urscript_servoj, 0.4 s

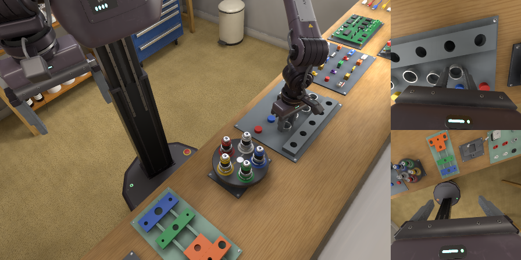R joints -29 136 50 123 -75 38 159, 394 -205 1258, 0 0 -100, 0 -100 0, 110. L joints 63 57 -96 85 -59 -12 112, 444 340 870, 0 0 -100, -5 -100 0, 33. Torso joints 883. Base. Camera 813 -184 1581, -58 29 -76, 55 83 -10
servoj([-0.5057, 2.3659, 0.8779, 2.1524, -1.3033, 0.6549, 2.7774]) # right
rq_move(0) # right
servoj([1.0950, 0.9972, -1.6755, 1.4754, -1.0368, -0.2038, 1.9559]) # left
rq_move(180) # left
set_torso([0.883])
set_base([0.000, 0.000, 0.0000])

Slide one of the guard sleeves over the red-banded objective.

servoj([-0.5051, 2.3648, 0.8778, 2.1535, -1.3035, 0.6546, 2.7776]) # right
servoj([1.1239, 1.0266, -1.6525, 1.5388, -1.0920, -0.2115, 1.9899]) # left
rq_move(255) # left
set_base([0.000, 0.000, -0.0002])
